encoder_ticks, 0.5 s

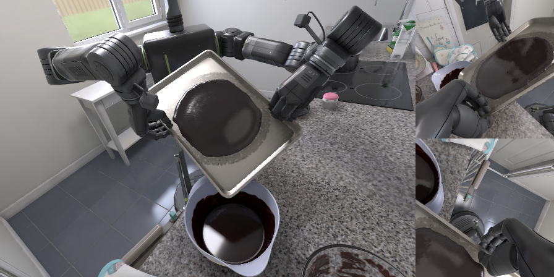R joints 109 24 -97 68 -59 108 -67, 470 -99 246, -48 59 -65, 11 -69 -71, 0, tips 16 44 122, 21 61 125, 4 57 125, -13 56 122, -28 58 109. L joints 82 33 -47 63 103 -106 -17, 503 197 245, -46 -11 -88, -44 89 11, 4, tips 15 -37 123, 20 -55 124, 4 -56 124, -12 -56 122, -28 -57 109. Torso joints 342. Camera 951 -54 543, -79 9 -61, 21 97 -13
3292,2325,945,2819,1378,3278,1284,0,16,44,122,21,61,125,4,57,125,-13,56,122,-28,58,109,2981,2424,1517,2759,3222,840,1850,4,15,-37,123,20,-55,124,4,-56,124,-12,-56,122,-28,-57,109,342

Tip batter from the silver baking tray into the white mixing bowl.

3306,2245,869,2640,1462,3350,1188,0,18,65,111,21,46,120,4,46,120,-12,50,119,-28,58,109,3066,2356,1433,2576,3257,785,1819,0,19,-65,111,20,-43,118,4,-52,122,-11,-51,120,-27,-57,109,343
